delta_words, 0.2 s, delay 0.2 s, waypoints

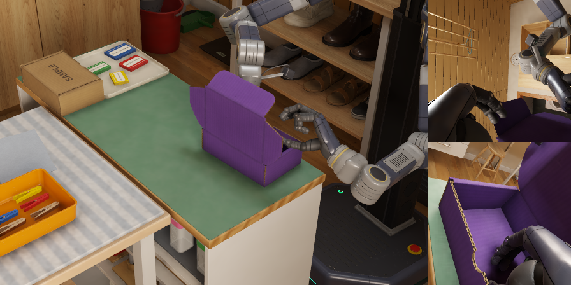R 111 1096 1480, 0 100 0, -9 0 -100, 21, tips 16 29 124, 24 65 126, 7 65 125, -10 40 66, -22 39 59. L 177 942 1332, -95 13 29, -12 69 -71, 37, tips 15 -21 125, 24 -73 126, 6 -73 125, -10 -40 66, -21 -39 60. Base. Camera 1954, 1 59 80, 100 -1 0

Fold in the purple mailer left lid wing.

R right 4 down 14 away 2 tipaway 0 open 1t497500500i499498499m500499500r500500499l501500499 L right 24 down 1 near 24 tipaway 3 ccw 3 tipright 10 close 1t500500500i500500500m500500500r500500500l500500500 B500499500
